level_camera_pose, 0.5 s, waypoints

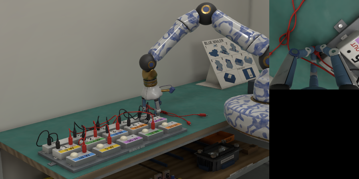R 80 574 1826, 12 98 16, -58 20 -79, 5, tips 0 -8 144, 11 6 146, -11 4 145. Base. Camera 599, 0 24 97, 100 2 0
R520644706512598516442520421005t500500500i500500500m500500500 B500500500

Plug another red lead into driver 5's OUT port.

R520636705502600507439506421010t500513492i475488482m526489482
